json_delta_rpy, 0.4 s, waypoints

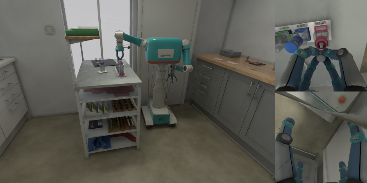R 130 -214 580, -1 0 -100, 98 -21 -1, 126, tips 0 -73 123, 72 0 123, 0 72 123, -72 0 123. L -391 546 1027, 1 0 -100, -72 -70 0, 13, tips 0 13 122, 13 0 123, 0 -13 123, -13 0 123. Base. Camera -1876 575 1356, 90 -13 -42, -13 -99 2

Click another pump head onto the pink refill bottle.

{"right": {"position": {"x": 0.1, "y": 0.0, "z": 0.0}}, "left": {"position": {"x": -0.9, "y": -10.8, "z": -5.9}, "rotation": {"roll": -0.5, "pitch": 0.3, "yaw": 2.1}, "grip": 0.00, "thumb": {"thumb_x": 0.0, "thumb_y": -8.0, "thumb_z": -4.0}, "index": {"index_x": -12.0, "index_y": 0.0, "index_z": -6.2}, "middle": {"middle_x": 0.0, "middle_y": 13.1, "middle_z": -6.3}, "ring": {"ring_x": 13.1, "ring_y": 0.0, "ring_z": -6.3}}}
